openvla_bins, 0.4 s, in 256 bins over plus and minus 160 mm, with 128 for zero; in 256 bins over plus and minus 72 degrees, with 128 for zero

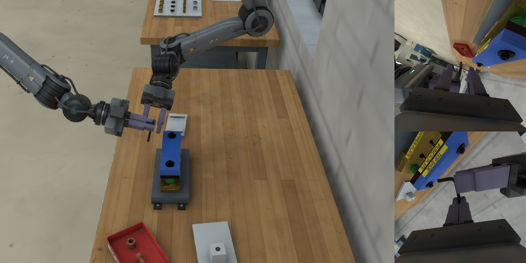R -132 -19 1227, 97 23 12, 17 -92 35, 6. L -136 -14 1279, -17 92 -35, 96 23 13, 36. Base. Camera 963, 2 -79 -62

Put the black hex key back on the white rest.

129 126 138 121 122 131 0 171 106 131 164 144 119 98 128 128 128
